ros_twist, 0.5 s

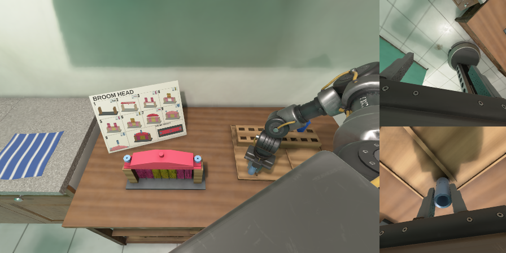R 306 -484 55, 0 0 -100, -87 -49 0, 28. L 420 473 478, 0 0 -100, 0 -100 0, 110. Base. Head -30 50. Camera 117 -38 809, 56 -32 -77, -50 -87 0

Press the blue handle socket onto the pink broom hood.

right_twist: {linear: {x: 0.001, y: 0.000, z: 0.132}, angular: {x: 0.00, y: 0.00, z: 0.00}}
right_gripper: {position: 0.000}
left_twist: {linear: {x: 0.000, y: 0.000, z: 0.000}, angular: {x: 0.00, y: 0.00, z: 0.00}}
left_gripper: {position: 0.110}
cmd_vel: {linear: {x: 0.000, y: 0.000}, angular: {z: 0.000}}
head: {pan: 0.00, tilt: 0.00}
